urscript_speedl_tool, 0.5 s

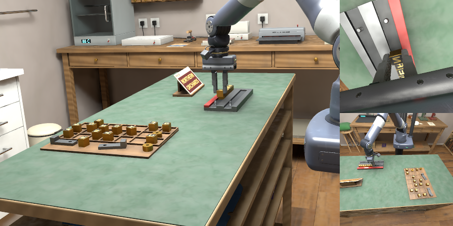R 159 330 1478, 0 100 0, -93 0 37, 23. Base. Camera 1243, -2 26 96, 100 6 0

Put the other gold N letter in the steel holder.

speedl(in_tool([-0.006, 0.001, 0.026, 0.00, 0.00, 0.00]), a=5)
rq_move(255)
set_base([0.000, 0.000, 0.000])
